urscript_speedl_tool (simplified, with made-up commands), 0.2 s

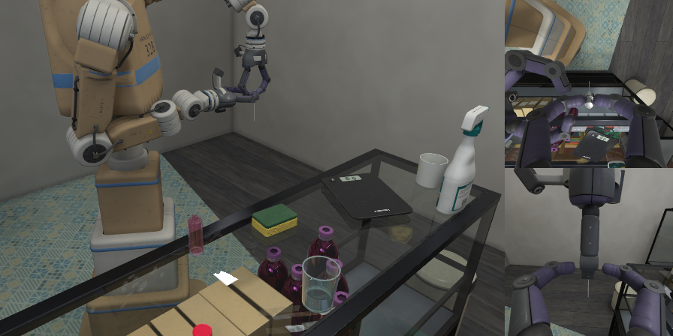R 1 376 1270, 71 4 70, 70 0 -71, 37, tips 0 -27 130, 0 26 130. L 14 394 1284, 0 100 0, 71 0 70, 10, tips 0 14 130, 0 -13 131. Camera 585, 1 45 89, 100 -2 0

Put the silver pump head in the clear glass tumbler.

right: speedl(in_tool([0.000, 0.000, 0.072, 0.00, 0.00, 0.00]), a=5)
right: rq_move(191)
right: set_thumb([0.000, 0.000, 0.000])
right: set_index([0.000, -0.012, -0.001])
left: speedl(in_tool([0.000, 0.000, 0.000, 0.00, 0.00, 0.00]), a=5)
left: rq_move(255)
left: set_thumb([0.000, 0.000, 0.000])
left: set_index([0.000, 0.000, 0.000])
